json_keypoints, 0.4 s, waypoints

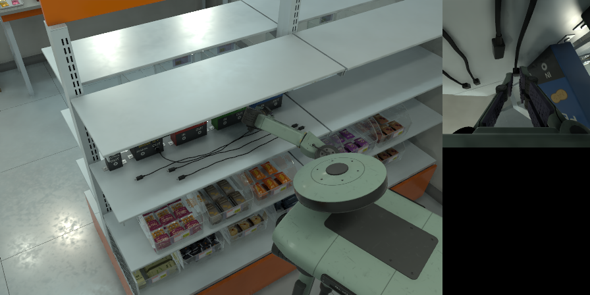R 701 -524 47, 15 -82 -55, 94 -5 33, 12. Base. Camera -132 809 1251, 48 -57 -67, -76 -65 1
{"arm": {"points": [683.1, -424.9, 112.4, 686.0, -522.8, 41.3, 715.9, -524.4, 51.8]}, "base": [0.0, 0.0, 0.000]}

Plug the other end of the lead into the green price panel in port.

{"arm": {"points": [640.7, -370.0, 145.9, 687.6, -455.8, 75.5, 705.3, -448.6, 81.4]}}
